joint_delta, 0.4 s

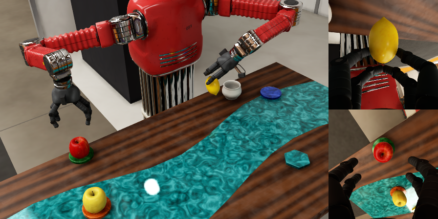R joints 111 111 -89 116 92 -105 -55, 275 -585 176, 0 0 -100, 49 87 0, 95, tips 19 -56 146, 18 56 147, -18 56 147, -18 -56 147. L joints 96 35 -91 115 -53 71 -1, 327 8 156, -52 -41 -75, 36 -90 24, 42, tips 18 29 146, 18 -29 146, -18 -6 140, -18 6 140. Torso joints 337. Camera 1339 -845 955, -69 42 -59, 55 83 -5

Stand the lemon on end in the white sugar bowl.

R500500500500500500500501t500500500i500500500m500500500r500500500 L439583515459612567447485t500475491i500535486m500511495r500489495
